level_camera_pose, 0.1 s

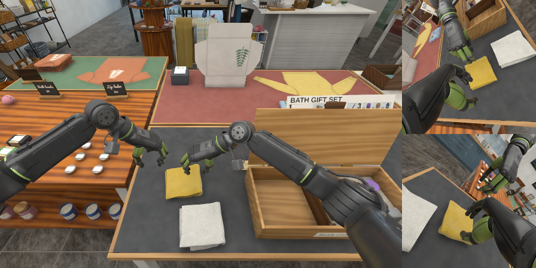R -16 535 384, -16 99 3, -99 -16 0, 40, tips 15 19 125, 23 74 125, 6 74 125, -10 40 66, -22 39 59. L -164 482 378, -11 99 -5, -94 -12 -33, 41, tips 15 -19 124, 24 -75 126, 7 -74 125, -10 -40 66, -21 -39 60. Base. Head 0 43. Camera 638, 0 68 73, 100 0 0
R496634346484599503401484500040t500500500i500500500m500500500r500500500l500500500 L459621344489599495406488467041t500500500i500500500m500500500r500500500l500500500 B500500500 E500500

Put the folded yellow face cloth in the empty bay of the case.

R496634348485599502401485500040 L449616337493600495411492455040
